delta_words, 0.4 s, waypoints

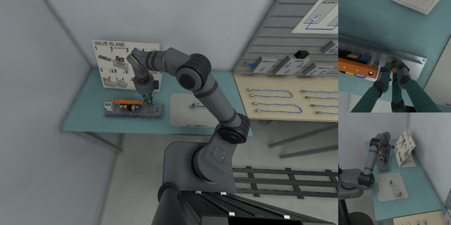R -123 588 404, 0 100 0, 56 0 83, 15. Base. Camera 644, 0 87 49, 100 0 0

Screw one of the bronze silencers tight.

R up 2 tipaway 0 open 15 B500500500
